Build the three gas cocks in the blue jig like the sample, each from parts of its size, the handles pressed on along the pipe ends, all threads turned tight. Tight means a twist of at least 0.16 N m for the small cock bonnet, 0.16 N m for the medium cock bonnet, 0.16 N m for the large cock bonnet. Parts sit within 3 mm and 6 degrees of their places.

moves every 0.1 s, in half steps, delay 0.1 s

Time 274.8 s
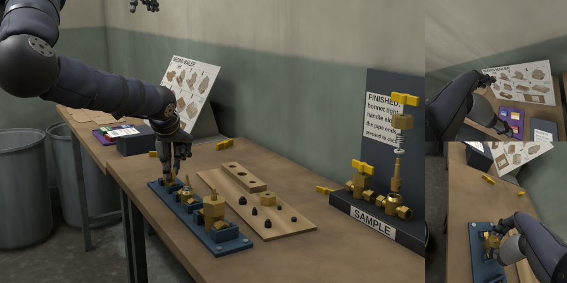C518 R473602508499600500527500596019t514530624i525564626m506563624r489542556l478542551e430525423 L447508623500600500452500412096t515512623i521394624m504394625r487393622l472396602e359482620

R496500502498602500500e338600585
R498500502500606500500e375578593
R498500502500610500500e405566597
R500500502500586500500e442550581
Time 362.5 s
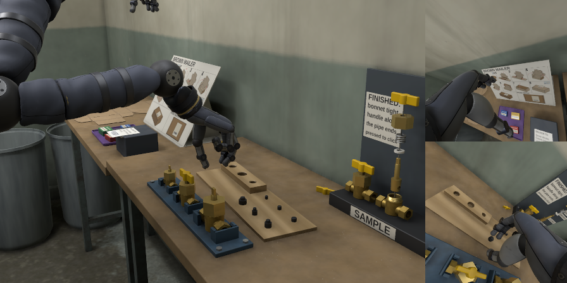C518 R500587486502600499591499540028t515525624i524568625m506569625r490540566l479539560e414541431 L447508623500600500452500412096t515512623i521394624m504394625r487393622l472396602e359482620

R591522517500482494500
R591522517500482494500
R593522517500482494500
R595522517500482494500
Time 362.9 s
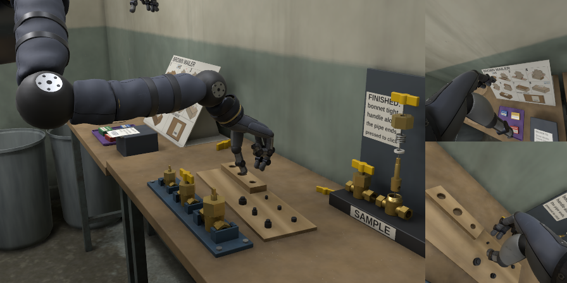C518 R523593491506600498583496555028t515525624i524568625m506569625r490540566l479539560e435540434 L447508623500600500452500412096t515512623i521394624m504394625r487393622l472396602e359482620

R593524517498482494500
R591524517498482494500
R591522517500482494500e581494554
R589520517500482494500e574500564
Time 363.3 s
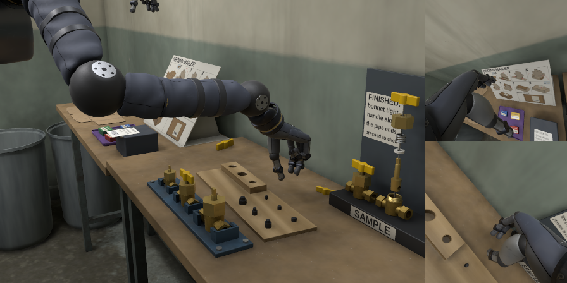C518 R542598494509600498576494565028t515525624i524568625m506569625r490540566l479539560e454537441 L447508623500600500452500412096t515512623i521394624m504394625r487393622l472396602e359482620

R583518515500484494500
R565516510500486496500
R544512506500490496500
R522506503
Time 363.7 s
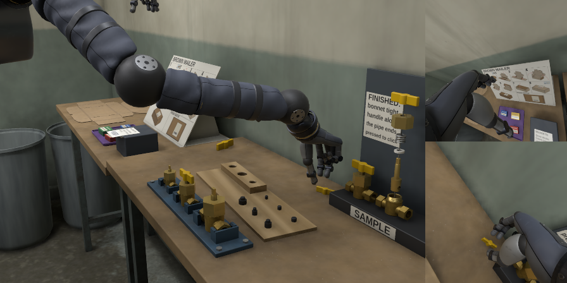C518 R562603499513599500566492575028t515525624i524568625m506569625r490540566l479539560e469537456 L447508623500600500452500412096t515512623i521394624m504394625r487393622l472396602e359482620

hold
R498500500500500500500
hold
R500500500
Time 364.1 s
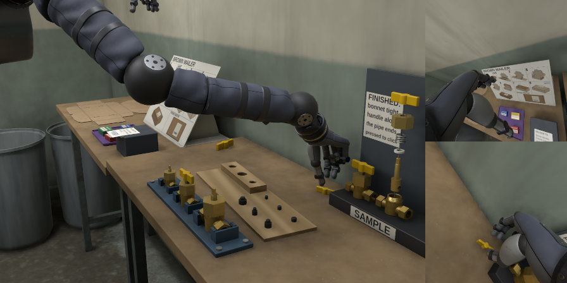C518 R565603499514599500564491576028t515525624i524568625m506569625r490540566l479539560e471537460 L447508623500600500452500412096t515512623i521394624m504394625r487393622l472396602e359482620

R500502500
R500512500
R498524500
R498530500
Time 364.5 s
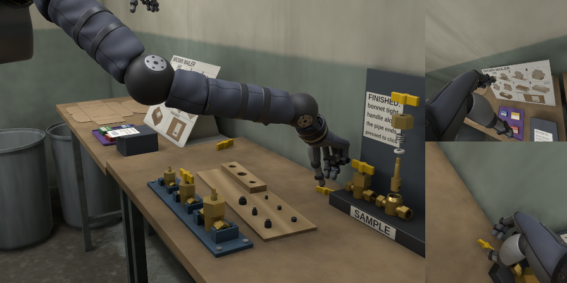C518 R565604499514599500564491576028t515525624i524568625m506569625r490540566l479539560e471538460 L447508623500600500452500412096t515512623i521394624m504394625r487393622l472396602e359482620

R498528500500502500500
R498516500
hold
hold
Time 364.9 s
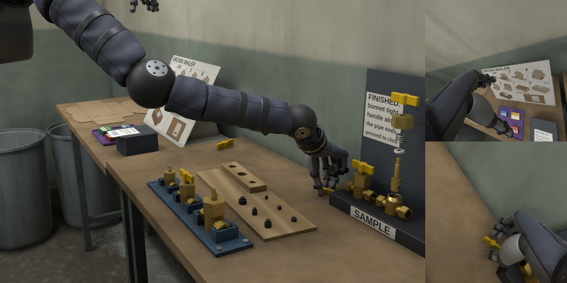C518 R565610499514599500565491576028t515525624i524568625m506569625r490540566l479539560e471540464 L447508623500600500452500412096t515512623i521394624m504394625r487393622l472396602e359482620

hold
R500500500
Rt500504500i500495500m500495500
Rt500505500
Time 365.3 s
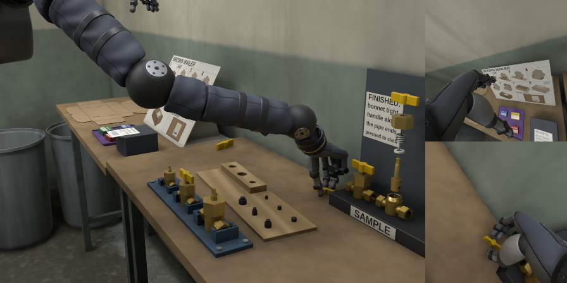C518 R565610499514599500565491576028t515525624i524568625m506568625r490540566l479539560e471540464 L447508623500600500452500412096t515512623i521394624m504394625r487393622l472396602e359482620

Rt500505500i500495500m500495500
Rt500504500i500494500m500495500
Rt500504500i500494500m500495500
Rt500504500i500494500m500494500
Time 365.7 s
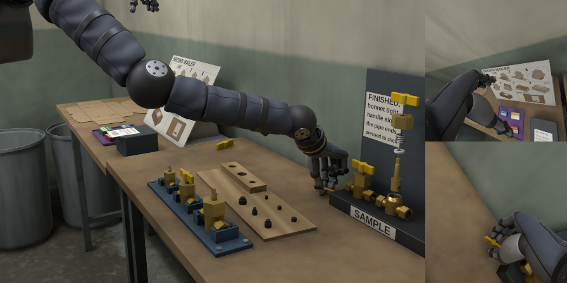C518 R565610499514599500565491576015t515531624i524561626m506562626r490540566l479539560e471540464 L447508623500600500452500412096t515512623i521394624m504394625r487393622l472396602e359482620

Rt500504500i500494500m500494500
Rt500504500i500494500m500494500
Rt500501499i500498499m500499499
Rt501507498i499497498m500497498r500500499l500500499
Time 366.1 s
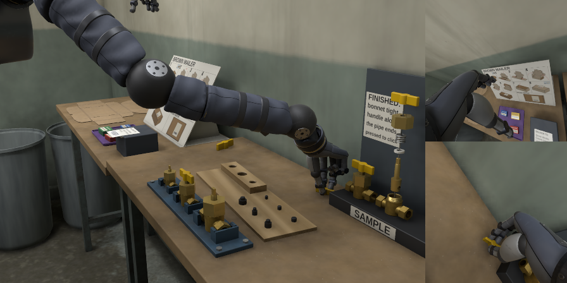C518 R565610499514599500565491576007t515533625i524555626m506556626r490540566l479539560e471540464 L447508623500600500452500412096t515512623i521394624m504394625r487393622l472396602e359482620

Rt502513496i498496498m500495497r500500497l500500497
Rt502516495i498494498m500494497l501500497
R500496500r500500497
R500478500i499492497m499492496r500500497l501501497
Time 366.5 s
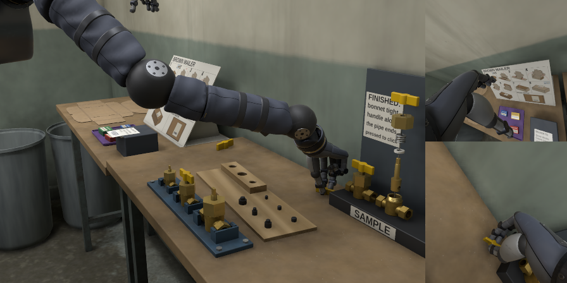C518 R565610499514599500565491576006t515535624i523555626m506556625r490540563l479539557e471540464 L447508623500600500452500412096t515512623i521394624m504394625r487393622l472396602e359482620

R496460500500496500500
R474460503500478500500r500500497
R450470505500458500500m500493497r500501497l500500498
R436480506500446500500t501513496i498494498l500500498
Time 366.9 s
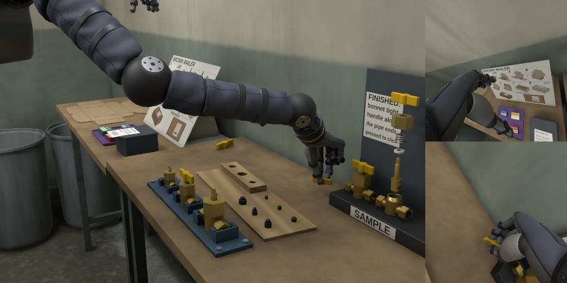C518 R561603500514599501556491582005t515535624i524555625m506556625r490540560l479540554e470538459 L447508623500600500452500412096t515512623i521394624m504394625r487393622l472396602e359482620

R432486506500440500500t501514496i498493498r500501497l500500498
R430488508500438502500l500501498
R430488508500438502500t501514495r500501498
R430488508500438500500l500501499
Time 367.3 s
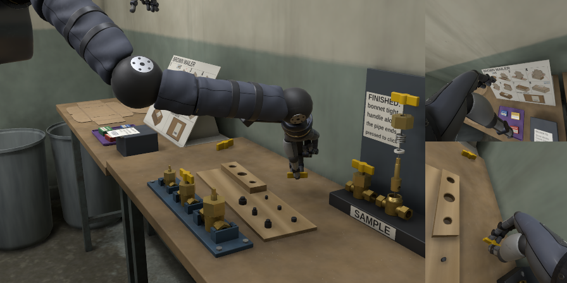C518 R548600501512599506521491597005t515535624i524555626m506556625r490541557l479540552e467537453 L447508623500600500452500412096t515512623i521394624m504394625r487393622l472396602e359482620

R430490506500440502500
R430488506500440502500r499502499l500501500e505486490
R430488508500438502500e507484490
R430488508500438502500e508486494
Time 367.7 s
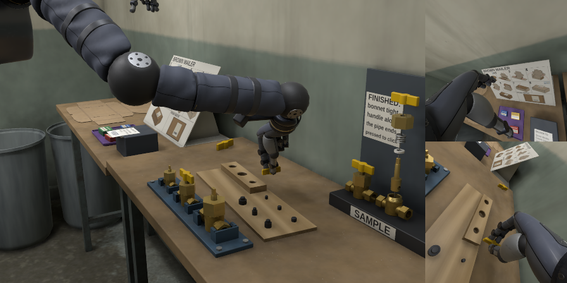C518 R531597502508599511470492595005t515535624i524555626m506556625r490543556l478542551e466535450 L447508623500600500452500412096t515512623i521394624m504394625r487393622l472396602e359482620

R432488508500438502500e506488496
R432488508500438502500e506486496
R430488508500438502500e506486496
R430488508500440502500e506486496
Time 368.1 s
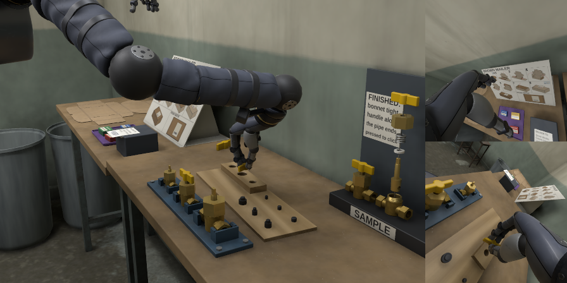C518 R518595503502599513435491576005t515535624i524555626m506556625r490543556l478542551e467532449 L447508623500600500452500412096t515512623i521394624m504394625r487393622l472396602e359482620

R430488508500440500500e508486496
R430488508500438500500
R432488510500438502500
R432488508500440502500
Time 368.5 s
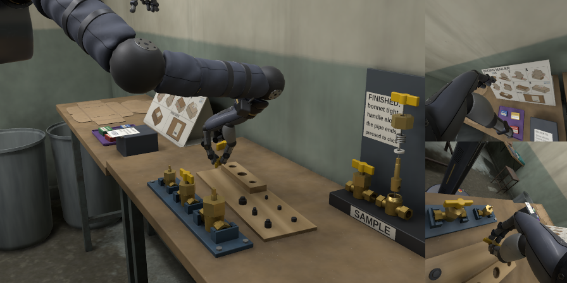C518 R500592505496599513406492533005t515535624i524555626m506556625r490543556l478542551e468529447 L447508623500600500452500412096t515512623i521394624m504394625r487393622l472396602e359482620

R432488510500440500500e520470497
R430488508498440500500e530456500
R432488508498442502500e530460506
R434488510500442502500e535454514
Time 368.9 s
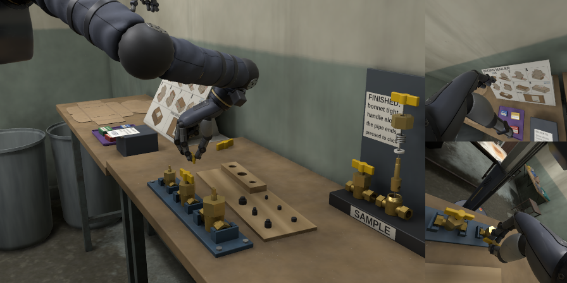C518 R485590506491599509401492488005t515535624i524555626m506556625r490543556l478542551e472523447 L447508623500600500452500412096t515512623i521394624m504394625r487393622l472396602e359482620

R438490509500446502500e533462518
R454506507500460502500
R472520504500476502500
R488516501t501512496i499494497m499494497
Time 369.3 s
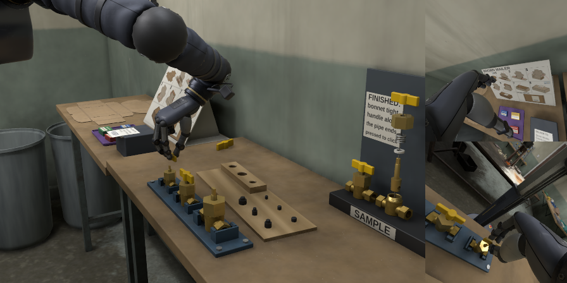C518 R473590508487599505412491454005t515535624i524555626m506556625r490543556l478542551e478517451 L447508623500600500452500412096t515512623i521394624m504394625r487393622l472396602e359482620

R496506500502498500500t501509497i499495498m500495498
hold
Rt501510497
R500500500
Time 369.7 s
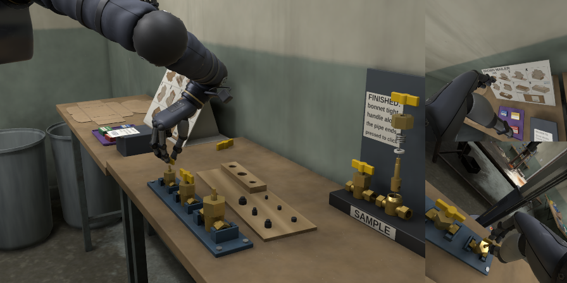C518 R473591508487599505413491452006t515535624i524554625m507557626r490543556l478542551e478518451 L447508623500600500452500412096t515512623i521394624m504394625r487393622l472396602e359482620

R500506500500502496500
R502510498502504492500
R500514498502502492500
R498514498
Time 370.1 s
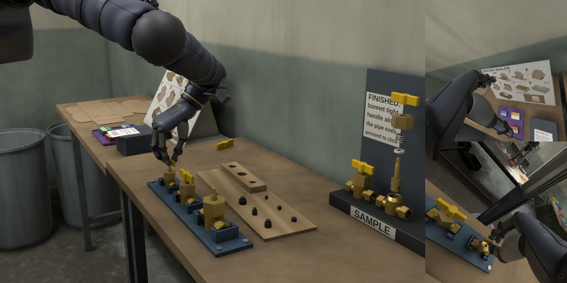C518 R473593507491599506412495453006t515535624i524554626m507557626r490543556l478542551e478518451 L447508623500600500452500412096t515512623i521394624m504394625r487393622l472396602e359482620

hold
Rt502512497m499494498
Rt502513496i498494498m499493497
Rt502514495i498493497
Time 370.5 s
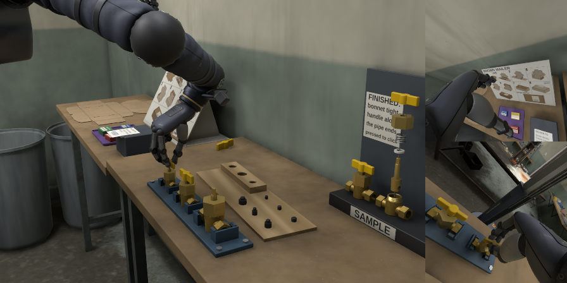C518 R473594507492599506412496453005t515535624i524554626m506556625r490543556l478542551e477518451 L447508623500600500452500412096t515512623i521394624m504394625r487393622l472396602e359482620

hold
R500498500
R500490500
R500486502t501512496i499494498m500494497
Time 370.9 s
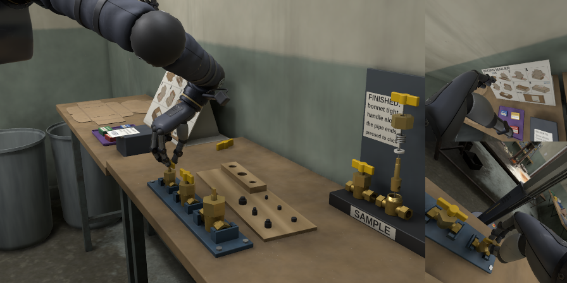C518 R473594507492599506412496453005t515535624i524554625m506556625r490543556l478542551e477518450 L447508623500600500452500412096t515512623i521394624m504394625r487393622l472396602e359482620

R500484502t501510498i499495499m500495498
R498490500
R498496498t501510497
hold
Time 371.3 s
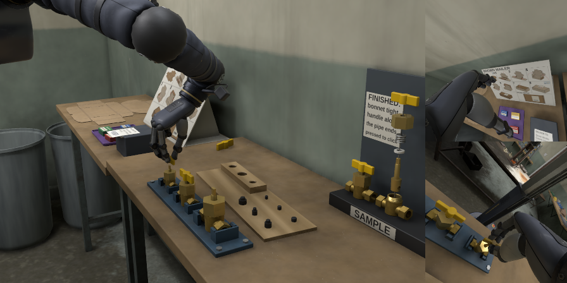C518 R473591508492599506412496453006t515535625i524555626m507556626r490543556l478542551e478516450 L447508623500600500452500412096t515512623i521394624m504394625r487393622l472396602e359482620

hold
R500502502496502494500
R498506502491502488500
R498508502491500486500
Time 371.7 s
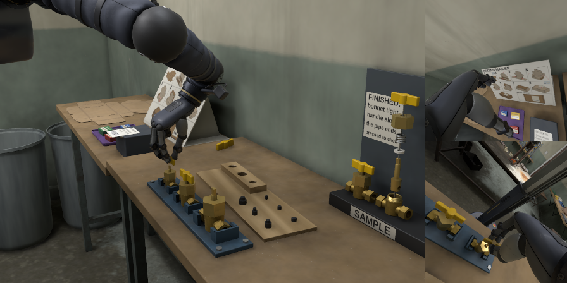C518 R473591508495600504411497454006t515535624i524555626m507557626r490543556l478542551e478516450 L447508623500600500452500412096t515512623i521394624m504394625r487393622l472396602e359482620

R498508502491500488500
R498510500494502492500
R498512500
hold
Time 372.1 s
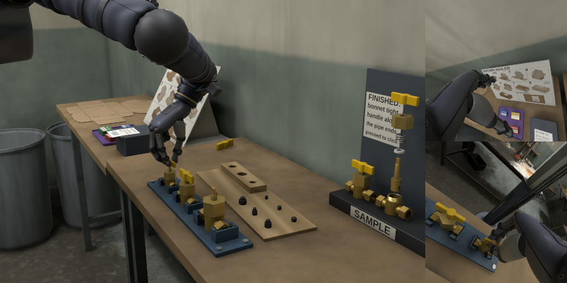C518 R473593508502600499411501454006t515535624i524555626m507556626r490543556l478542551e479518452 L447508623500600500452500412096t515512623i521394624m504394625r487393622l472396602e359482620

R500504500
Rt501512496i498494497m499494497
Rt501514496m499493497
Rt501515495
